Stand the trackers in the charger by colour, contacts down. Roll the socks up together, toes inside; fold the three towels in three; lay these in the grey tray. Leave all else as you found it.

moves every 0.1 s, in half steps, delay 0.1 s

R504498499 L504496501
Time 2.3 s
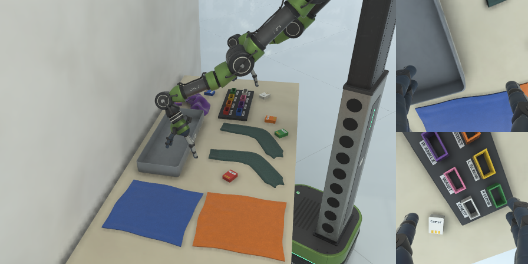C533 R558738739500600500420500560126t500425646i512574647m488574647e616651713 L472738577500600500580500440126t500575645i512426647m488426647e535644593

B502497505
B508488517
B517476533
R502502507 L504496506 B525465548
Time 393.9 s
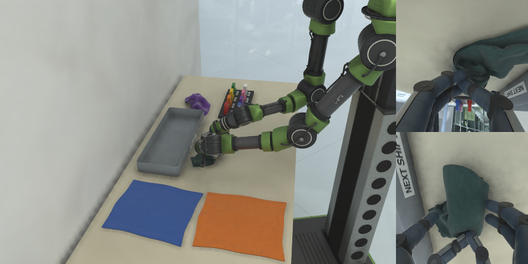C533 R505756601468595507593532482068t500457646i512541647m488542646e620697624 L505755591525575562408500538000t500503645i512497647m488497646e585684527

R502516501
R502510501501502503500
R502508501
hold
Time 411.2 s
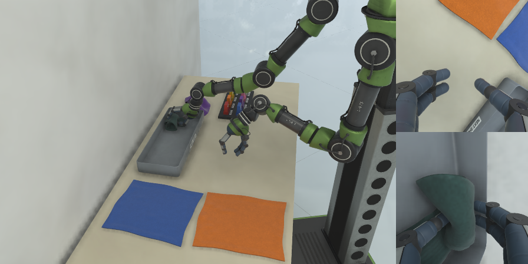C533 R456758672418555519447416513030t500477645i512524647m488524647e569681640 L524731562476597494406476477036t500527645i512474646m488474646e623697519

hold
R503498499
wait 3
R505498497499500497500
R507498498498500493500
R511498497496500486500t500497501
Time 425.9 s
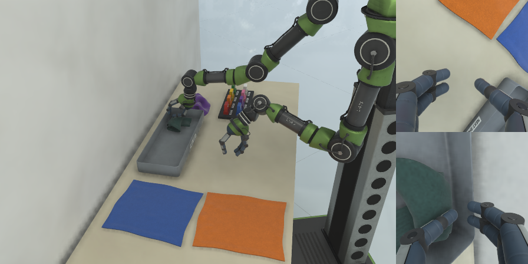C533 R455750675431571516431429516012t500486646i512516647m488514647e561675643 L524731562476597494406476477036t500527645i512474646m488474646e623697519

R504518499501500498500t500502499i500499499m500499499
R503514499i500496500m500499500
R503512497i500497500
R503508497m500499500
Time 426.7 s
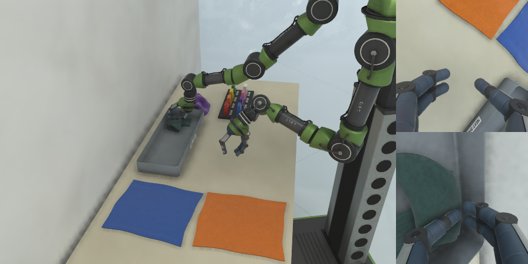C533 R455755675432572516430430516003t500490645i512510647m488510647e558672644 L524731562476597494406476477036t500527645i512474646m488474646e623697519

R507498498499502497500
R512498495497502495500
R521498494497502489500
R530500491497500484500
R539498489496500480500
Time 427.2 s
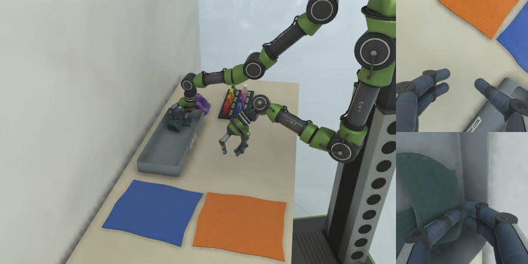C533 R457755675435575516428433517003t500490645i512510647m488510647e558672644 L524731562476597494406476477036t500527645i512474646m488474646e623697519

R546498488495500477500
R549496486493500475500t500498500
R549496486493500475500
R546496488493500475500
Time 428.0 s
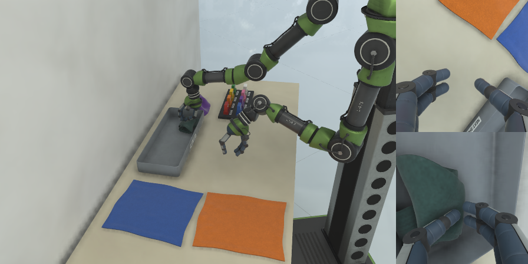C533 R471756671456589510413455521004t500489646i512510647m488510647e560674643 L524731562476597494406476477036t500527645i512474646m488474646e623697519

R516498495500500494500
R509498497499500496500
hold
hold
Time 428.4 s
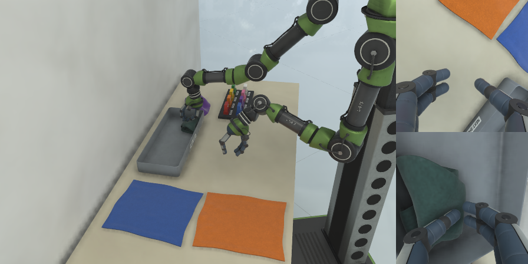C533 R474756671459591510412458521004t500489646i512510647m488510647e560674643 L524731562476597494406476477036t500527645i512474646m488474646e623697519

hold
R505498497499500497500
R508498496497500495500t500500499
R512498495497500489500t500500499
R516498495495500482500t500499500
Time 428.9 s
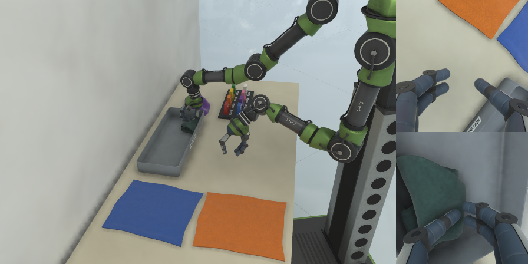C533 R474756671460591509411459521003t500489646i512510647m488510647e560674643 L524731562476597494406476477036t500527645i512474646m488474646e623697519

R521498492495500477500t500499501
R521498492495500477500
R521498492495500482500
R516498495498500487500
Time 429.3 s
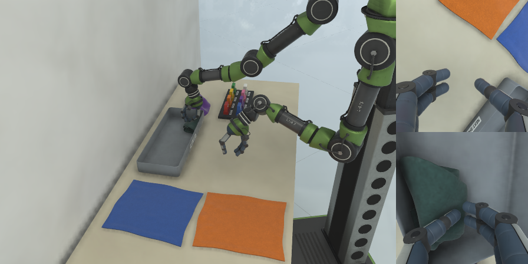C533 R477756670471595507407470522003t500489645i512510647m488510647e555669645 L524731562476597494406476477036t500527645i512474646m488474646e623697519

hold
hold
hold
hold
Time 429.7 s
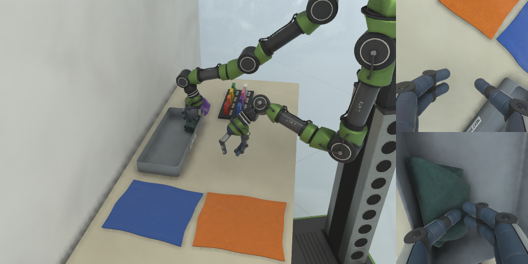C533 R478756670476597506406475523003t500490645i512510647m488510647e552666646 L524731562476597494406476477036t500527645i512474646m488474646e623697519

R503492497
R503486497
R501474496497504501500
R500462494496510501500
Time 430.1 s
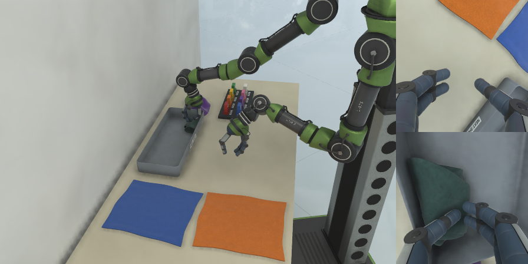C533 R478755669476597506406476523003t500490645i512510647m488510647e552666645 L524731562476597494406476477036t500527645i512474646m488474646e623697519

R501456492492522499500
R502456488490532499500
R502460486487538500500
R503464484485540501500
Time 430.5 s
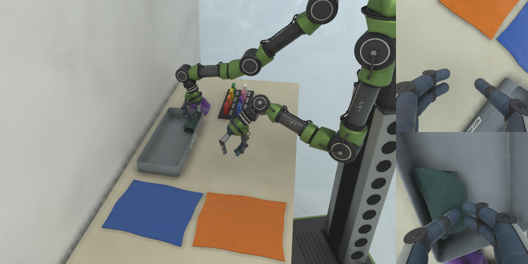C533 R478749668477597504409477536004t500489646i512510647m488510647e554668645 L524731562476597494406476477036t500527645i512474646m488474646e623697519

R505470485485540501500
R506472483485540500500
R506474481485540500500
R506474481485542500500
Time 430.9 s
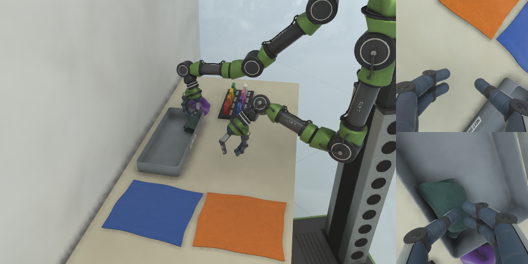C533 R478744666477597502420480557004t500489646i512510647m488510647e557671646 L524731562476597494406476477036t500527645i512474646m488474646e623697519

R506478481485542501500
R508478482485542501500
R509478480485540501500
R509478480485540501500
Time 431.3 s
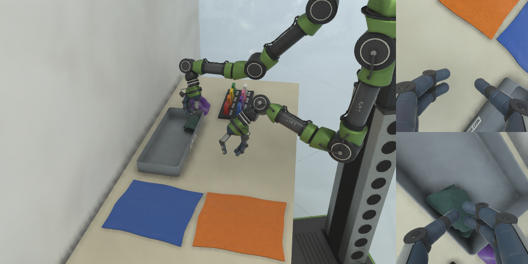C533 R479741663477597499436486576004t500489646i512510647m488510647e561674646 L524731562476597494406476477036t500527645i512474646m488474646e623697519

R507478477485540501500
R508478475485540500500
R508478475485542500500
R510478474483542501500
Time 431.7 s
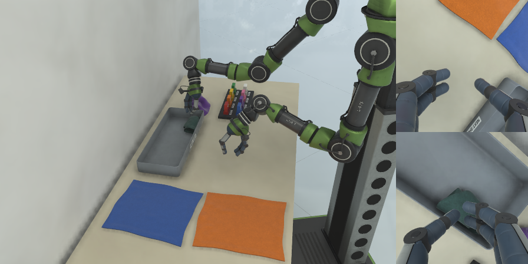C533 R480737659477597497456492589004t500489646i512510647m488510647e565677645 L524731562476597494406476477036t500527645i512474646m488474646e623697519

R511478472485542501500
R514478471485540501500
R513476466485540501500
R514476464485540501500
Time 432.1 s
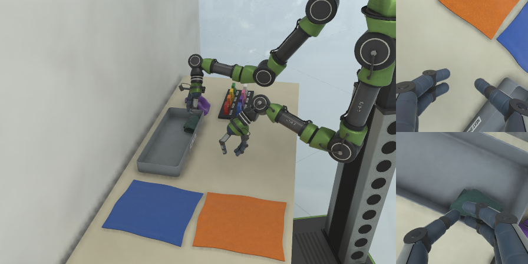C533 R481734655475597494478500598004t500489646i512510647m488510647e571682643 L524731562476597494406476477036t500527645i512474646m488474646e623697519

R515476459485542500500
R517474453485540500500
R518472449487536500500
R519472447489530503500
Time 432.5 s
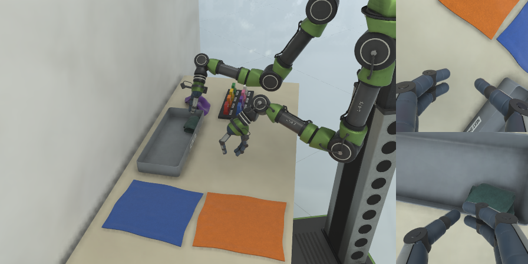C533 R483730648474596492501508600004t500489646i512510647m488510647e578686640 L524731562476597494406476477036t500527645i512474646m488474646e623697519

R518476451491524501500
R518480457494516500500
R514482464496510501500
R511486472
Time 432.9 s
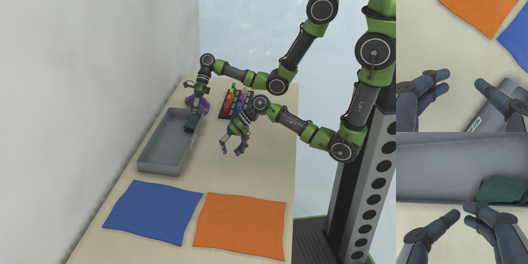C533 R486727641473596491514513598004t500489646i512510647m488510647e584690636 L524731562476597494406476477036t500527645i512474646m488474646e623697520

R509490480
R507494485
hold
hold
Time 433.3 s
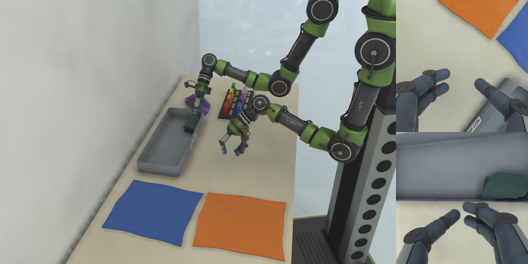C533 R487725638472596491516514598004t500489646i512510647m488510647e586691634 L524731562476597494406476477036t500527645i512474646m488474646e623697520

hold
hold
B501497498
B504490492
B508478482
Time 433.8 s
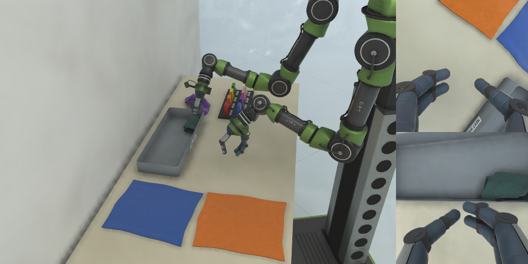C533 R487725638472596491516514598004t500489646i512510647m488510647e586691635 L524731563476597495406476477036t500527645i512474646m488474646e623697520

B512467473
B515457466
L499500510 B517449460
B519444456
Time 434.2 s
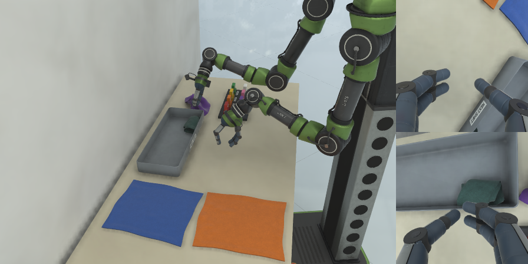C533 R487725662471596493523513596004t500489646i512510647m488510647e585691652 L518731584476597497404476484036t500527645i512474646m488474646e613697535

B520442453
B519441452
B518443454
B517447458
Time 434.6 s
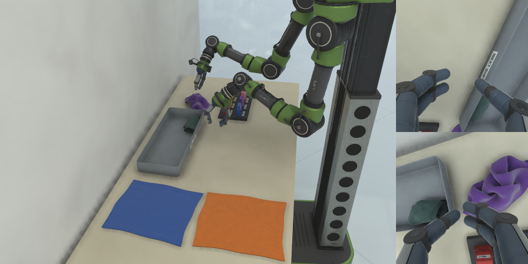C533 R490725708471596497536514592004t500489646i512510647m488510647e587691684 L510731627476597500403476498036t500527645i512474646m488474646e598697564

B516454463
B513462469
B510472477
B506483486
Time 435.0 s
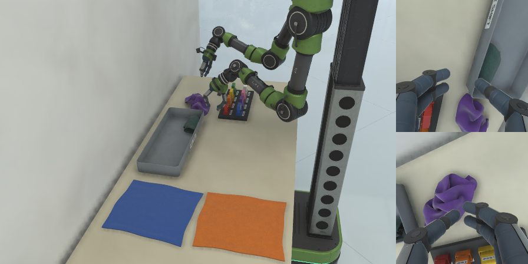C533 R499726746471596500547514587004t500489646i512510647m488510647e592691709 L509731663476597502403476509036t500527645i512474646m488474646e589697589

hold
hold
hold
hold
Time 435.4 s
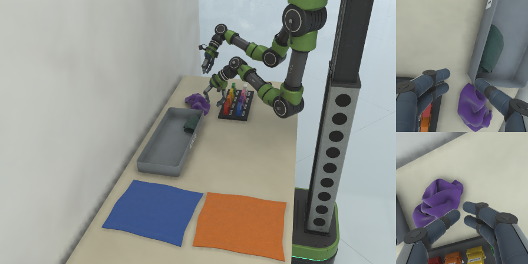C533 R501725752471596501549514586004t500489646i512510647m488510647e593691714 L510731669476597503404476511036t500527645i512474646m488474646e588697594

hold
hold
hold
hold
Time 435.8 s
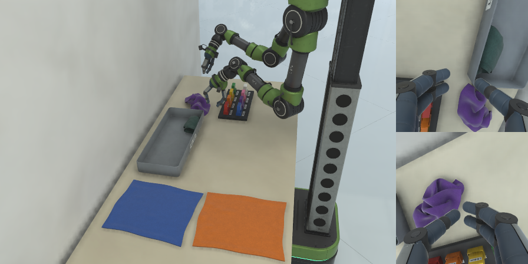C533 R501725752471596501549514586004t500489646i512510647m488510647e593691715 L510731669476597503404476511036t500527645i512474646m488474646e587697594

hold
hold
hold
hold
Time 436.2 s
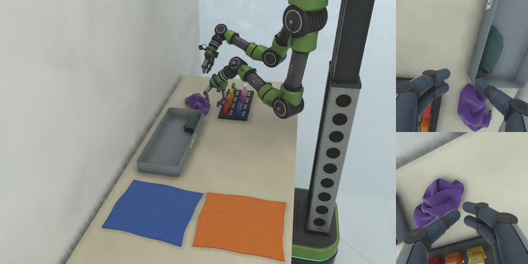C533 R501725752471596501549514586004t500489646i512510647m488510647e593691715 L510731669476597503404476511036t500527645i512474646m488474646e587697594

R499498497t500499500i500502500m500502500 L499498504t500499500i500501500m500501500
R494500494t500490500i500510500m500510500 L497498510t500495500i500505500m500504500
R483504486499502497500t500489500i500512500m500512500 L491500522
R475510479497506495500 L485502539501502498500m500504500
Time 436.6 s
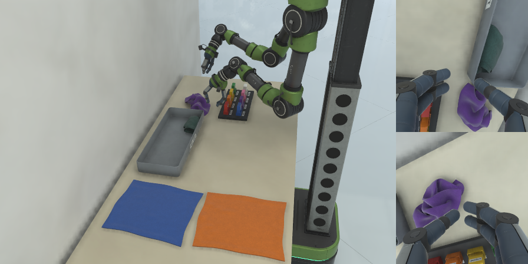C533 R501725752471596501549514586005t500488646i512511647m488510647e593691715 L509731669476597503404476511035t500527645i512475646m488474646e587697595

R466524476495512488500i500505500 L473506563499504496500t500498500m500501500
R464542476491518482500 L464512585498508493500t500494498i500504499m500504499
R465558478490524478500 L458522598497514489500t500499500i500501500m500500501
R472570483488526477500 L457536602495520484500t500501501i500499501m500501501
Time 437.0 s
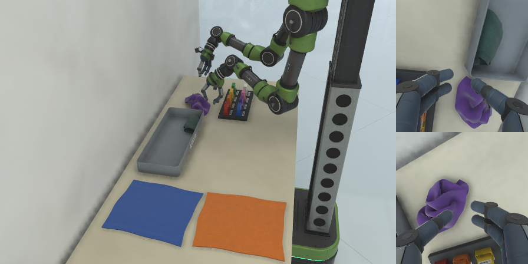C533 R496729749476597500554513583027t500478646i512521647m488521647e589689715 L506732679478598503403478513025t500521645i512480646m488478646e582695603

R480578485488526477500 L459552594495526477500t500503501i500498501
R487582487490524480500 L465566581495530475500
R493580489492518485500 L475574559495528475500
R496574492495512490500 L483578541497524478500
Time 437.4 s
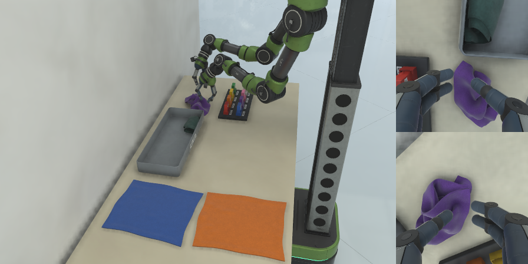C533 R492742747489599496567511573027t500478646i512521647m488522647e583687716 L499741695490599501404490526026t500522646i512479647m488479647e571689618

R497564495 L491576522499516485500
R499554497 L494570511
R501546498 L499560504
R503540497 L499550502
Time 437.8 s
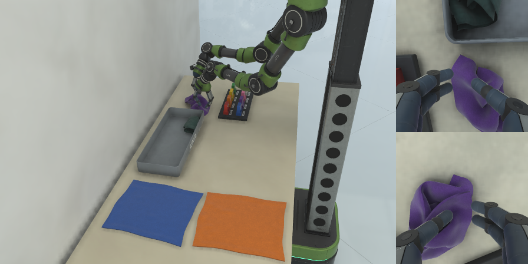C533 R491753746494600494571509570027t500478646i512522647m488522647e580685718 L497753701500600499407500537026t500522645i512479647m488479647e564684625

R503532497 L500542500
R501526498 L501532498
R501518498 L501522498
R501510498 L503514497
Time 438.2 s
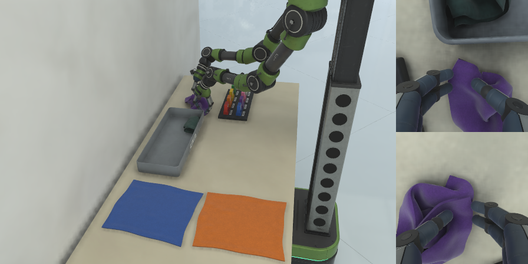C533 R491760746493600494571509570027t500478646i512522647m488522647e579684718 L496761701500600500407500537026t500522645i512479647m488479647e562682627

R501504498 L503508497
hold
hold
hold
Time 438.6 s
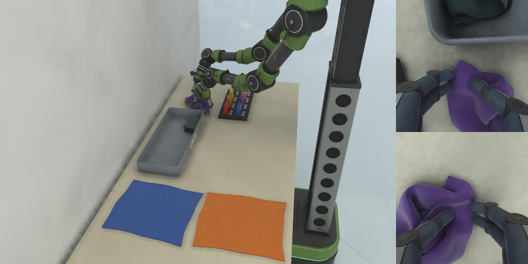C533 R491761746493600494571509570027t500478646i512521647m488522647e579684719 L496762701499600501407499537025t500522645i512479647m488479647e562682628

Lt500501501
Rt500506500i500495500m500495500 Lt500496501i500506500m500506500
R501498496 L501504496
R499498496t500506500i500495500m500495500 Lt500495500
R498500493t500506500i500495500m500495500 L499504497t500495500i500506500m500506500
R494500492t500506500i500495500m500495500 L499504497t500495500i500506500m500506500
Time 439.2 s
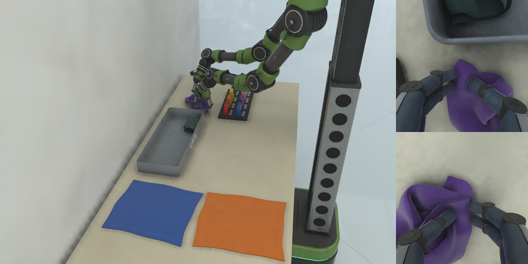C533 R491761746493600494571509570017t500483646i512517647m488517647e579684719 L496762702499600501407499537016t500518645i512484647m488484647e562682628

R495500490t500506500i500495500m500495500 L496504499t500496500i500506499m500506499
R495498490t500506500i500495500m500495500 L496504499t500496500i500506499m500506499
R494498492t500506500i500495500m500495500 L496504499t500496501i500506500m500506500
R496498492t500506500i500495500m500495500 Lt500496500
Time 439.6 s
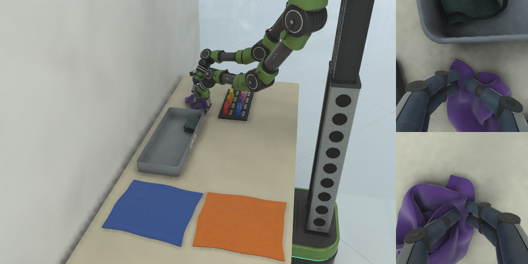C533 R490761745493600494571509570005t500490646i512512647m488512647e578684718 L495762702499600501407499537005t500512645i512490647m488490647e561681629

R497500495t500507500i500494500m500494500 L499504497t500496501i500505500m500506500
R499500496t500507499i500493499m500493499 Lt500500499i500507499m500508499
Rt500503498i500492499m500492499 Li500508499m500504499
Rt500505497i500496498m500496498 Lt500494498i500506498m500507497
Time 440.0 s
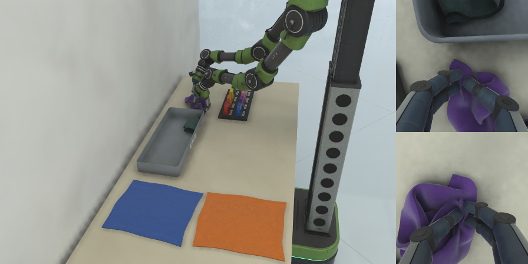C533 R489761744493600494571509570000t500493648i512510648m488510648e577683718 L494762702499600501407499537002t500510646i512492648m488491648e561681629

Rt500511495i500492496m500492496 Lt500488496i500508496m500509495
Rt500517493i500489495m500490495 Lt500484494i500511494m500512494
Rt500519491i500486494m500487494 Lt500484493m500513494
hold
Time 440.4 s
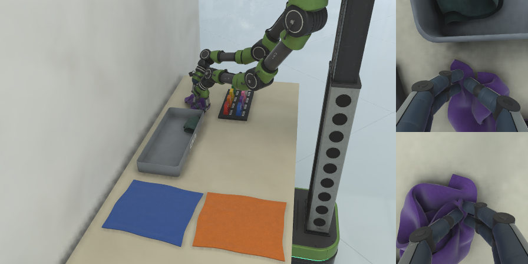C533 R489761744493600494571509570000t500493647i512509648m488509648e577683718 L494762702499600501407499537000t500511646i512494648m488493648e560681629

hold
R503494499500502500500 L504500493
R503486497500504500500 L502492492
R506470496499506502500 L504478489499496502500
R509456492497510503500 L502460486501494504500
R511440491496514505500 L503446484502492507500
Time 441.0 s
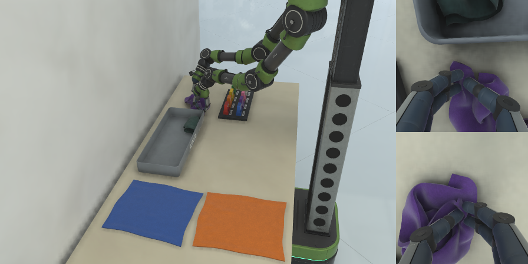C533 R489760744493600494572509568000t500494647i512509648m488509648e579684717 L494761702499600500407499537000t500511646i512494648m488493648e561681628

R514434488496516505500 L504438482504492508500
R514434490496514505500 L503440484504494508500
R512442489496514505500 L503446484502494507500
R509450490497512503500 L500454485501494504500
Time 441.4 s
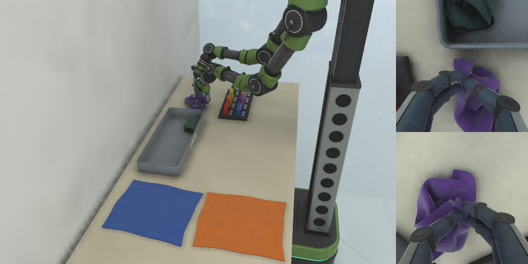C533 R491750743490599492577513562000t500494647i512508648m488509648e585688714 L494752700495600502406495532000t500511646i512494648m488493648e565685624

R509458490497510503500 L500462487501494504500
R507466492497508503500 L502468488501496504500
R507472492 L501476490
R504478493499504502500i500487494 L502482492501498503500
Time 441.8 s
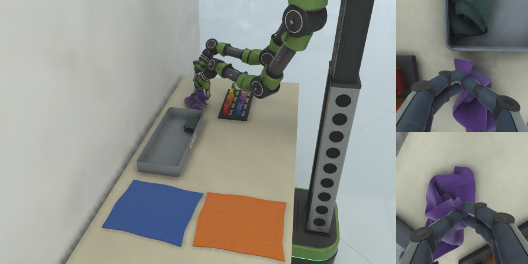C533 R492743741487599491581516557000t500494647i512508648m488509648e588690712 L494746698492600502405492529000t500511646i512494648m488493648e567687621

R504486495 L502486494
R503492497500502500500
hold
hold
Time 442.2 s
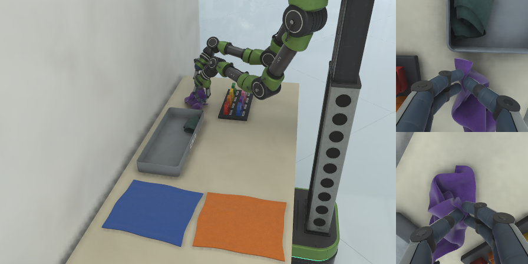C533 R492740741486599491582516555000t500494647i512508648m488509648e589690712 L494743697491600503405491529000t500511646i512494648m488493648e567687621

hold
hold
L501498496
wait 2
R501494496499502502500 L501492496499498502500
R503486497 L501484496
R508470496497506503500 L502468494501496504500
